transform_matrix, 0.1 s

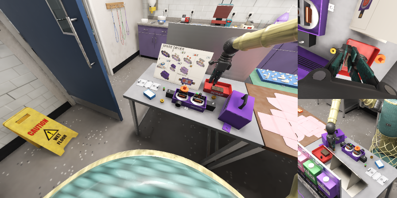R 818 -346 929, -2 0 -100, 97 -25 -1, 13. Base. Camera 129 14 1362, 68 13 -73, 18 -98 0
matrix: 0.252 0.968 -0.015 0.818 0.968 -0.252 -0.002 -0.346 -0.005 -0.015 -1.000 0.929; gripper: 0.013
base: 0.000 0.000 0.000

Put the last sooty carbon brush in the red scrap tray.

matrix: 0.252 0.968 -0.005 0.866 0.968 -0.252 -0.006 -0.367 -0.007 -0.003 -1.000 0.910; gripper: 0.006
